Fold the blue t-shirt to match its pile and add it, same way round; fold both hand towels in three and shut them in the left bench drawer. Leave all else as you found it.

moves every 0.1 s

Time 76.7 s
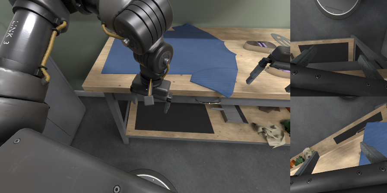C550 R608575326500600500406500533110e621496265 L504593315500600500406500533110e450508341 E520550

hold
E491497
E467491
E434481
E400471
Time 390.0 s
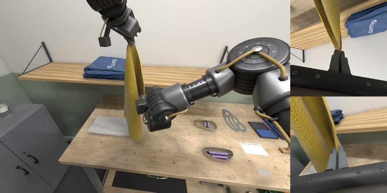C534 R496585374475521595597500525003e562525316 L486522376517564575420465549003e419486299 E506534

hold
hold
hold
hold
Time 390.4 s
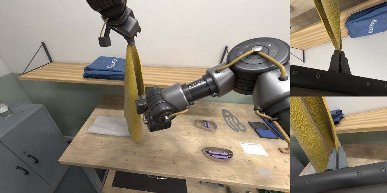C534 R496585374475521595597500525003e562525316 L486522376518564575420465549003e419486299 E506534

hold
hold
hold
hold
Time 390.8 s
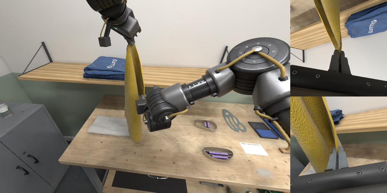C534 R496585374475521595597500525003e562525316 L486522376518564575420465549003e419486299 E506534

hold
hold
hold
hold
hold
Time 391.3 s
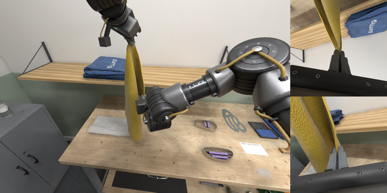C534 R496585374475521595597500525003e562525316 L486522376518564575420465549003e419486299 E506534

hold
hold
hold
hold
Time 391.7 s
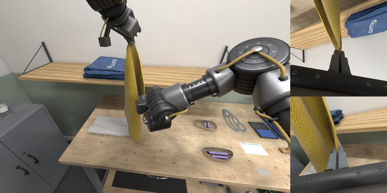C534 R496585374475521595597500525003e562525316 L486522376518564575420465549003e419486299 E506534

hold
hold
hold
hold
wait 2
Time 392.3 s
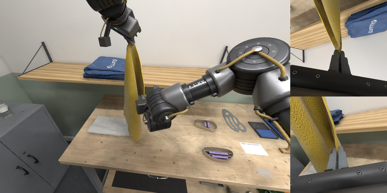C534 R496585374475521595597500525003e562525316 L486522376518564575420465549003e419486299 E506534

R505498499499499498500 L500500499500501500500
R511496497499499495500 L500500498500502500500
R519494496498498491500 L501499497500504500500
R523493495498497488500 L502499496500505500500
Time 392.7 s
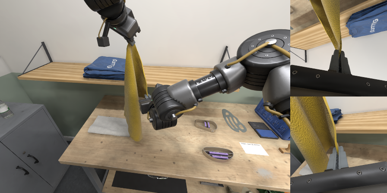C534 R502583373475525594596492528003e565521315 L486522376521564574422465552003e418486299 E506534

R525491494498497487500 L502499495500506499500
R525490493497497488500 L502499495500506499500
R524489494497497488500e521477486 L502499494500506500500
R524489494497497487500 L502499494500506500500
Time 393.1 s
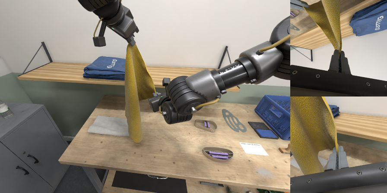C534 R512579371476532592592476532003e575512310 L487522374527564572427465559003e414488299 E506534

R524488493497497487500 L503499494500506500500
R524488492497497487500 L502499494500507500500
R523487492497497488500 L502499494499507500500
R523487492497497489500 L503499493499507499500
